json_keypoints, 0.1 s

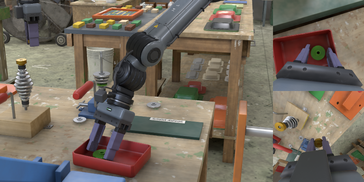R 346 -303 232, 0 0 -100, -73 -68 0, 27. L 620 17 22, 43 -25 -87, -50 -86 0, 57. Base. Camera 1508 345 513, -91 -24 -33, -25 97 0
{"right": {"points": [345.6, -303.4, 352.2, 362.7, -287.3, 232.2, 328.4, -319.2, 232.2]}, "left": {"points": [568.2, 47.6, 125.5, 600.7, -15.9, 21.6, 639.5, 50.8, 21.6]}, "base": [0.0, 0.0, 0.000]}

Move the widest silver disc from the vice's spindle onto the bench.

{"right": {"points": [345.7, -303.6, 352.5, 352.9, -296.6, 232.5, 338.2, -310.2, 232.5]}, "left": {"points": [566.6, 48.3, 129.2, 598.9, -15.4, 25.3, 638.0, 51.1, 25.3]}, "base": [0.1, 0.0, 0.000]}
